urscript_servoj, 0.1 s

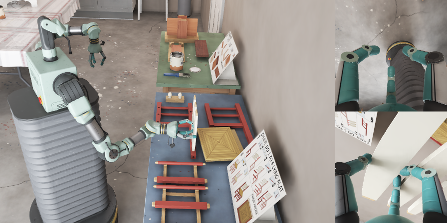R joints 14 15 -14 88 -50 -59 6, 621 -395 150, 80 -60 2, 60 80 1, 49, tips 0 -49 147, 11 22 140, -10 22 140. L joints 90 77 -86 110 -127 116 -35, 402 440 253, 0 0 -100, 86 -50 0, 53, tips 0 34 147, 30 -17 146, -30 -17 146. Torso joints 365. Base. Camera -293 -1542 1244, 45 70 -56, 85 -53 2
servoj([0.2505, 0.2682, -0.2380, 1.5405, -0.8793, -1.0258, 0.1041]) # right
rq_move(167) # right
set_thumb([0.000, -0.049, 0.147]) # right
set_index([0.011, 0.022, 0.140]) # right
set_middle([-0.010, 0.022, 0.140]) # right
servoj([1.5737, 1.3451, -1.4977, 1.9272, -2.2176, 2.0160, -0.6147]) # left
rq_move(160) # left
set_thumb([0.000, 0.034, 0.147]) # left
set_index([0.030, -0.017, 0.146]) # left
set_middle([-0.030, -0.017, 0.146]) # left
set_torso([0.365])
set_base([0.000, 0.000, 0.0000])

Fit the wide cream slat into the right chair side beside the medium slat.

servoj([0.2507, 0.2671, -0.2389, 1.5299, -0.8888, -1.0221, 0.1157]) # right
rq_move(194) # right
set_thumb([0.000, -0.009, 0.134]) # right
set_index([0.000, 0.001, 0.131]) # right
set_middle([0.000, 0.000, 0.131]) # right
rq_move(159) # left
set_thumb([0.000, 0.035, 0.147]) # left
set_base([0.000, 0.000, 0.0003])
